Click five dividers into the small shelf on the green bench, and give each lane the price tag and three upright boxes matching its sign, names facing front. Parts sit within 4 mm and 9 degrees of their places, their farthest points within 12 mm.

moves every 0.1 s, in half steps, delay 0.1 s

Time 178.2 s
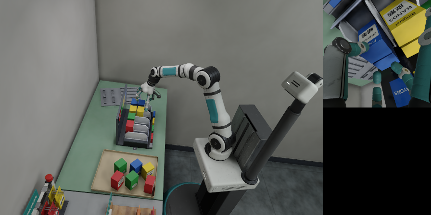C540 R500756571469595502405469504057t500463647i610464632m522530647r479529647l388463630e582653501

R497480430507476496500r499501500
R495490406509464495500
R495494393513456494500
R496496389514452492500
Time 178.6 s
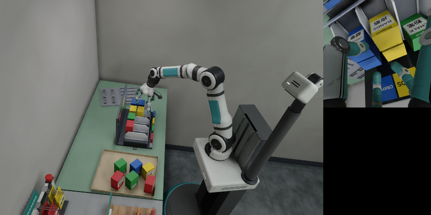C540 R500751558471596501405471486058t500463646i611464631m522530647r478530647l389464631e585648493

R497500387512448492500
R500504388512444492500
R502506389512440492500
R507508390512438490500
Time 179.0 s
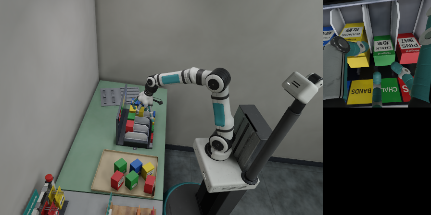C540 R499752534475597502417480449058t500463646i611464631m522530647r478530647l389464631e589643482

R507510390512438490500
R507514390512436490500
R509516392510434491500
R509516392508434492500
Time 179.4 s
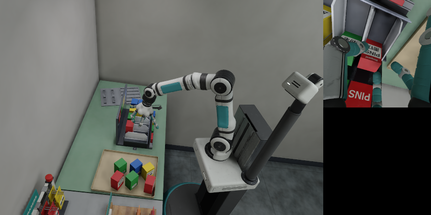C540 R500754511482598501448491415058t500463646i611464631m522530647r478530647l389464631e592641475

R507516392508434492500
R505516391508434492500
R503516391506436490500
R501516392504438491500
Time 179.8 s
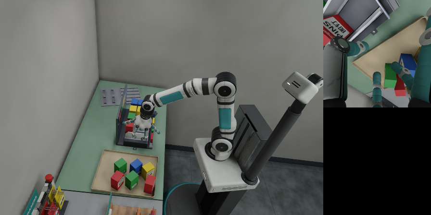C540 R502758487488599501494500400058t500463646i611464631m522530647r478530647l389464631e593640469

R499516392502440491500
R497514393502442493500
R495514393502444493500
R493514392500448494500
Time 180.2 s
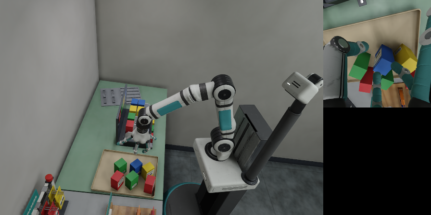C540 R501762461495600501543503410058t500463646i611464631m522530647r478530647l389464631e587642463

R489514393498452494500
R488514397498460494500
R490514403499468496500
R491514424498480499500
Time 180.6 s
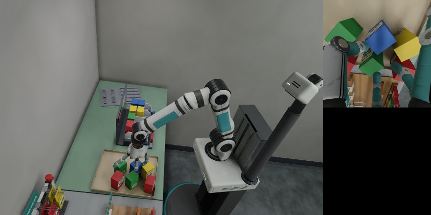C540 R499765441499600500568501427058t500463646i611464631m522530647r478530647l389464631e582644458

R494512448
R497508476
R500502494498500501500
hold
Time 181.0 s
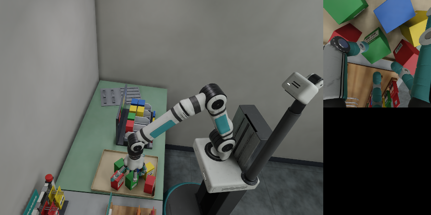C540 R497768428500600500574500433058t500463646i611464631m522530647r478530647l389464631e577647453

hold
hold
R501498504
R502498506
R502498508
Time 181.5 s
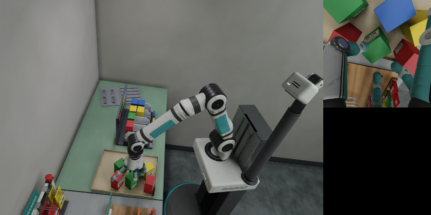C540 R497768428500600499575499433058t500463646i611464631m522530647r478530647l389464631e577647453

R502498506
hold
hold
R500516500502500499500
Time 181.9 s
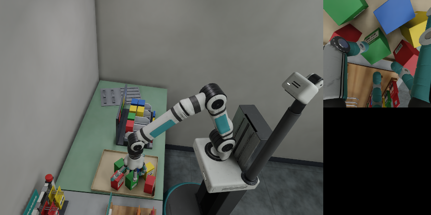C540 R497768429500600499574499433058t500463646i611464631m522530647r478530647l389464631e577647453

R498534499
R498540499
R500534500i501499498m498498500r502498500
R503522503t500504501m496495500r504496500
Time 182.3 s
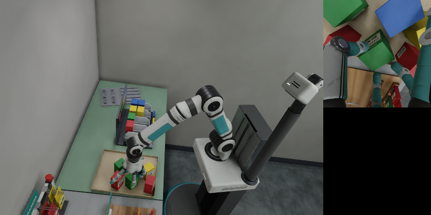C540 R497775428501600500575500433058t500463646i611464631m522530647r478530647l389464631e574649452

R503508503r504496500
Rt500504500i503499497m496495499r503495499
Rt500506500m496495500r503495500
Rt500501500m499499500r503495500
Rt500503498i503499497m498497498r501498499l499500499
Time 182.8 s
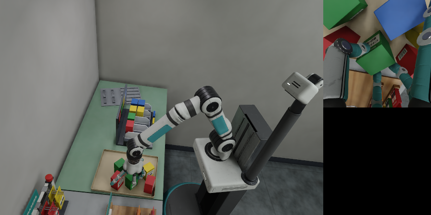C540 R497777428500600500574500433048t500467647i609464632m518525648r482525647l389464631e572650451

Rt500504498i501500499m498496498r501498498l501500501
R501500502i500501500l502501502
Rt500504499i499501501m499497499
Rl502501501
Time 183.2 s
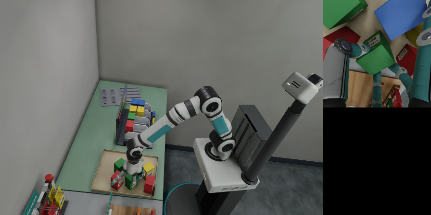C540 R497777428500600500574500433047t500466647i607465634m518525647r482525646l390464632e572650451

R502494501t500505498m498496498r502497499
R502474501t500508497i499500500m496494497r504495498l503501502
R504448499500502500500t500510497i497501502m496493497r504494498l506502505
R510420491501510502500i497501503m496493497
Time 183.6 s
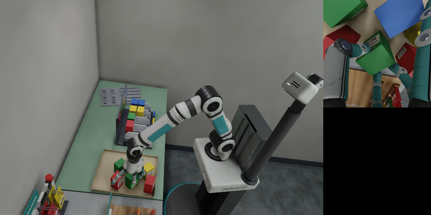C540 R497774428500600500574500433046t500467647i604466637m517524647r482525646l393466634e573649452

R520404488501518502500t500509497i498500501l506502504
R530400502499532502500i499500500r504494497l506502504
R537406527499546502500i498500501l507502504
R535420559499556504500i495502503l507502504
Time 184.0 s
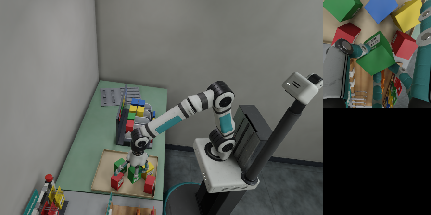C540 R501755427498600500561501421046t500467647i600468640m517524647r483525646l401468640e585643455

R531434583499562504500i494502504r503494498l507502504
R525448597497566505500
R521460604497568505500i496501502l505501502
R515468608497572505500
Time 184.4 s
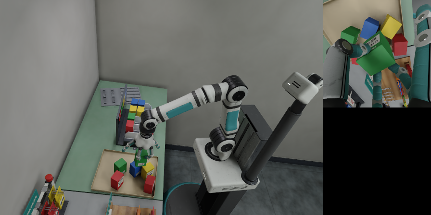C540 R507741445494600500519501402046t500467647i595469643m517524647r483525646l408470644e601639461

R512474609495574505500
R508478610495576505500i498501501
R506484612495576505500
R504488613493576506500
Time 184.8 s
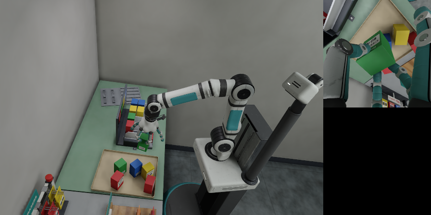C540 R509736468490600500465497407046t500467647i592470644m517524647r483525646l411471645e610638464

R503490613491576507500
R498494613491574507500
R498500613493570504500
R496504611493568504500
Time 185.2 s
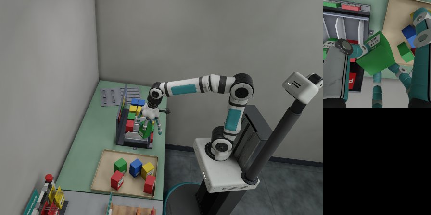C540 R509735491486599500421489440046t500467647i591471645m517524647r483525646l411471645e610638466

R492508612491566507500
R489514611491560507500
R489520609493554504500
R487528601493546504500
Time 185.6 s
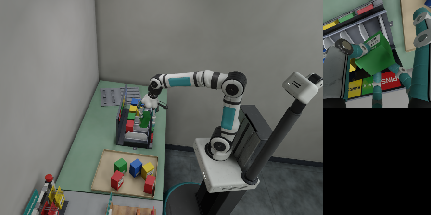C540 R507737515482598500403483483046t500467647i591471645m517524647r483525646l411471645e603638470

R486536591495536504500
R489540565499520502500
R494536539
R499520517
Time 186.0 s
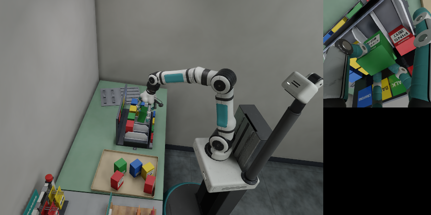C540 R504745532481598500402481505046t500467647i591471645m517524647r483525646l411471645e594641479

R501506504
R503498497500500500500
R503498497
R502502499i499500500m498493498r502494498
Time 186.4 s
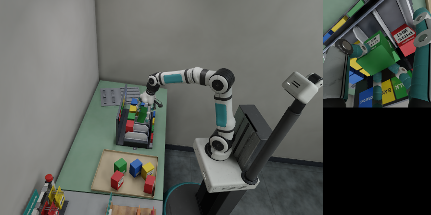C540 R504747533481598501402481505046t500467647i591471645m517524647r483525646l411471645e592642481

R498520499t500507497m499494498r501495498
R493540496500502500500t500505498m499495499r501496499l498500499
R489554497i503499498m499496499r500497499l496499498
R489558499t500505498i505498497m499497499l494498497
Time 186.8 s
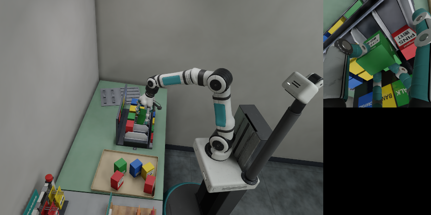C540 R503755533481598501402481506046t500467647i590471644m518524647r482525646l410471644e588644483

R492548500t500504498i507498496r500498499l493498497
R496534499i507498496l493498496
R500516500t500504499i506498497m500497499l494498497
Ri505498497r500498500l495499497
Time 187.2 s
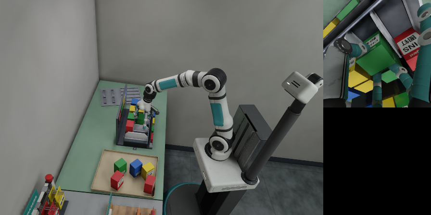C540 R501763533481598501402481506047t500466646i597468641m518524647r482525646l402468641e584646485

Ri504499498l496499497
Rt500504499i503499498
Rl498499498
Ri502499499l498499499
